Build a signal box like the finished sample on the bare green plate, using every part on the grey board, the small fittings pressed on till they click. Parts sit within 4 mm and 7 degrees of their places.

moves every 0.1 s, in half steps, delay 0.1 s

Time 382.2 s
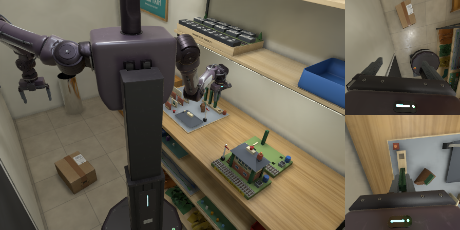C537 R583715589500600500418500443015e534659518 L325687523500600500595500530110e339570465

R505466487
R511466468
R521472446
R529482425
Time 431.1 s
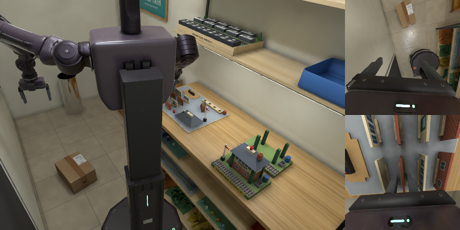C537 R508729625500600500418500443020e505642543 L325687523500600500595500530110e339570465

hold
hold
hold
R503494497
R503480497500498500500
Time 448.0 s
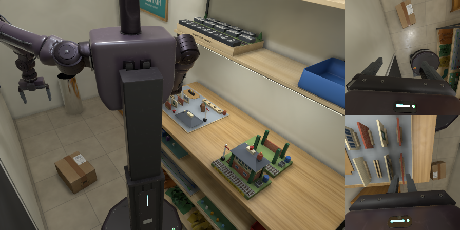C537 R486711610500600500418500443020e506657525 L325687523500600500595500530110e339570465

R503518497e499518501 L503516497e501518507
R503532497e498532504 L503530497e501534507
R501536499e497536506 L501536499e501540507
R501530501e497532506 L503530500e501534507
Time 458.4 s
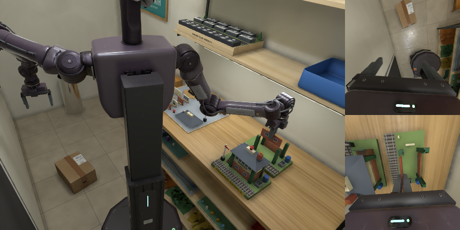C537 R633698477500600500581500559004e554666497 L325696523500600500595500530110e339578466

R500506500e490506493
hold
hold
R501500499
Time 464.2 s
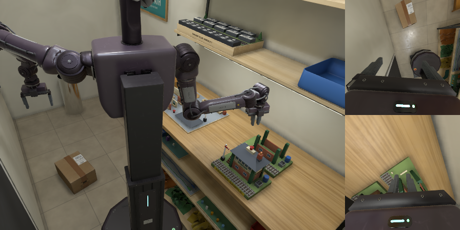C537 R621702512516599504598484508020e529674498 L325696523500600500595500530110e339578465

R469508567513534493500
R467508565514534495500
R466508564514534498500
R465508562516534499500
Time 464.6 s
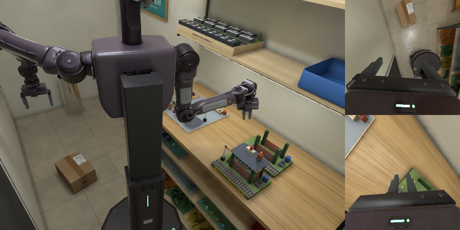C537 R613704527521597508596481480020e521676494 L325696523500600500595500530110e339578465

R463508561516534499500
R462510559517532501500
R462508556517532504500
R461508555515532505500
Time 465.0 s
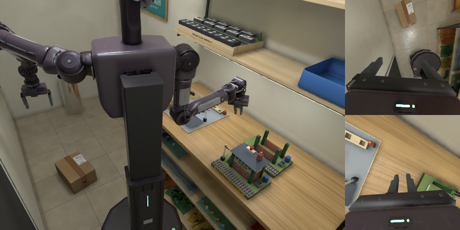C537 R605705541524596514587485454020e516676490 L325696523500600500595500530110e339578465

R457508553515532505500
R457508550515534505500
R455508549515534508500
R454508548515532511500
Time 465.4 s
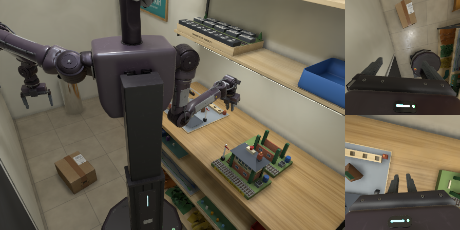C537 R593708554524595519571497429020e515676485 L325696523500600500595500530110e339578465

R453508546515532511500
R451508545512532510500
R451508542511532512500
R450508540512532513500
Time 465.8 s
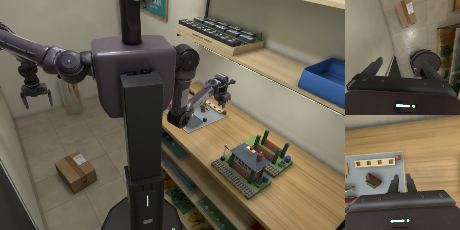C537 R582709564521595523550509414020e515676483 L325696523500600500595500530110e339578465

R447508537512532513500
R446508536511532515500
R445508534511532515500
R443508533508532514500
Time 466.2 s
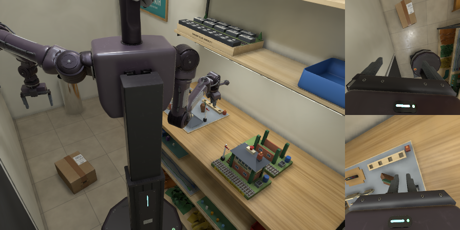C537 R570711572517595526526521406020e515676483 L325696523500600500595500530110e339578465

R443508530506532516500
R444506527505532517500
R441506527504532516500
R438508524502534517500
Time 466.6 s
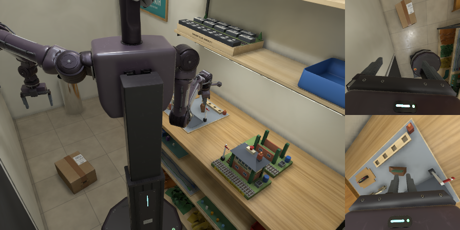C537 R558713578513596525502525403020e517676484 L325696523500600500595500530110e339578465

R438510521499534517500
R437508520498532515500
R437508517498532515500
R436508516495534515500
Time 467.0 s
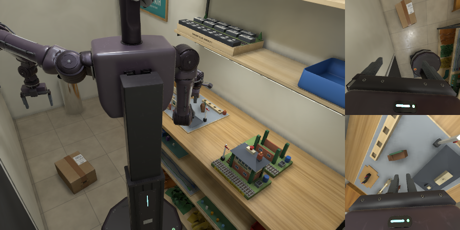C537 R543715583507597522474523406020e520676487 L325696523500600500595500530110e339578465

R436508513494534514500
R434508511492532512500
R433508510491532511500
R432508508491534511500
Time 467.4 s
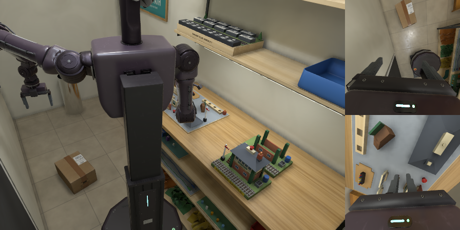C537 R526717586502599513446512417020e525676493 L325696523500600500595500530110e339578465

R430508507490534509500
R429508505488534508500
R432506503488534505500
R435506500490532504500
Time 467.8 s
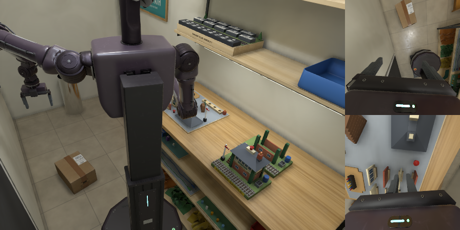C537 R510719587500600504426503433020e526674502 L325696523500600500595500530110e339578465

R450506499491524502500
R463504498493516501500
R479500498497510500500
R490500498499506501500
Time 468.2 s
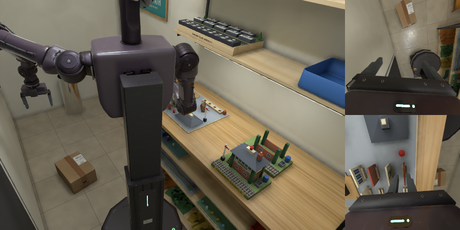C537 R503720587501600500419501442020e525673507 L325696523500600500595500530110e339578465

hold
hold
R501498499500500500500
hold
R501500499
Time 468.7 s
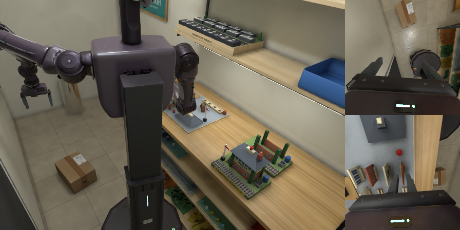C537 R503720587500600500418500443020e525673507 L325696523500600500595500530110e339578465

R501502499
R503512497
R502524496500498500500
R502532496
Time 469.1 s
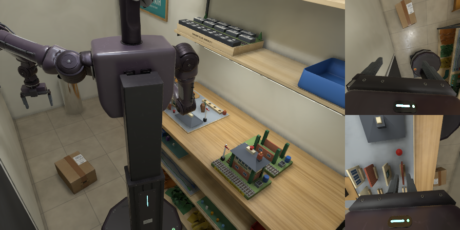C537 R503722587500600500418500443020e523674506 L325696523500600500595500530110e339578465

R501534499
R501526499
R501514499
hold
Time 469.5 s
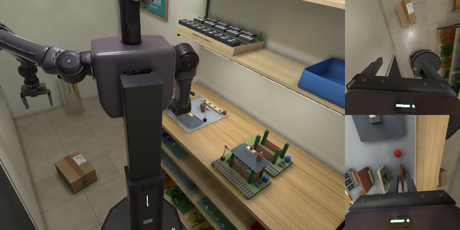C537 R502728587500600500418500442020e517674505 L325696523500600500595500530110e339578465

hold
hold
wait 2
R506498500
hold
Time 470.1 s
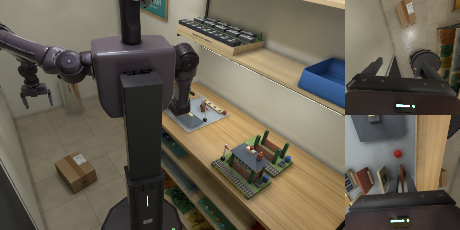C537 R502729587500600500418500442020e517674505 L325696523500600500595500530110e339578465

hold
hold
R501500499500500500480
hold
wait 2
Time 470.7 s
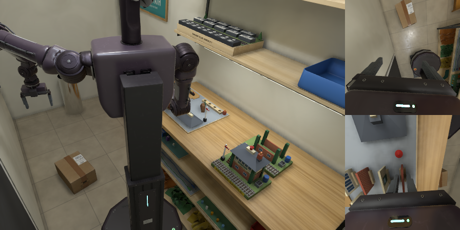C537 R503729587500600500418500442012e517674505 L325696523500600500595500530110e339578465

hold
hold
R501488499
R501472499
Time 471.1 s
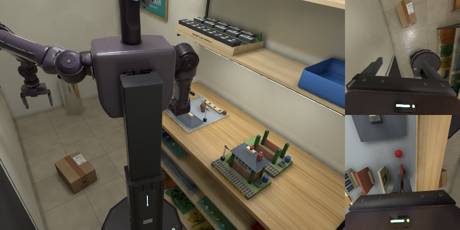C537 R503728587500600500418500442004e518674505 L325696523500600500595500530110e339578465

R513454496501500501500
R527438491
R547434486503500500500
R572442478506500500500
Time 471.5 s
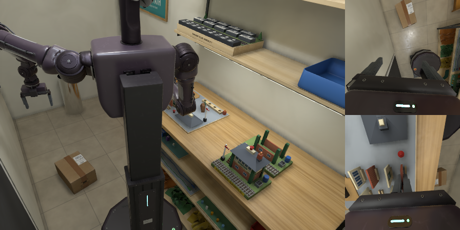C537 R506717586500600501418501442004e531673506 L325696523500600500595500530110e339578465

R590458471506500500500
R599472469507500499500
R600480468506506497500
R602484466504514496500
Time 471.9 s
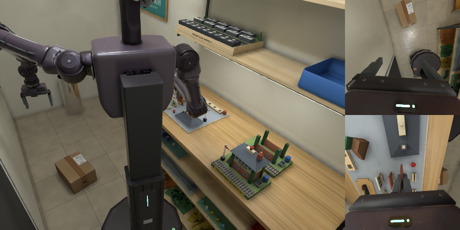C537 R526709580500600507418504443004e541672496 L325696522500600500595500530110e339578465

R602484463503522497500
R602484461504528499500e514496460
R601484456503530497500e500500459
R598486453500532497500
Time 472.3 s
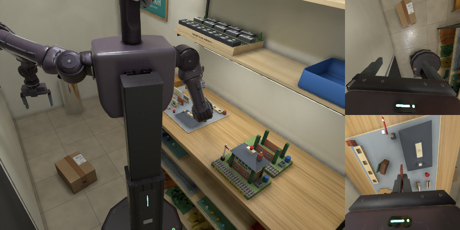C537 R548705572503599510409507458004e543671486 L325696523500600500595500530110e339578465

R597488452499532499500
R597490449500532500500e495500477
R597492446500532500500e490502480
R593490445499532499500e499498484
